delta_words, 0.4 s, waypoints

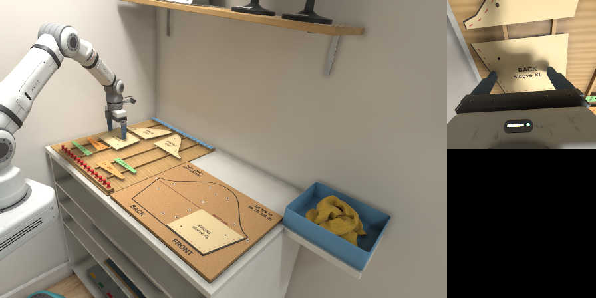R -447 621 1289, 0 100 0, 75 0 -67, 110. Base. Camera 665, 5 45 89, 99 -10 0

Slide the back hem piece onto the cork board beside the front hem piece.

R left 1 down 13 near 1 tipaway 0 B500500500
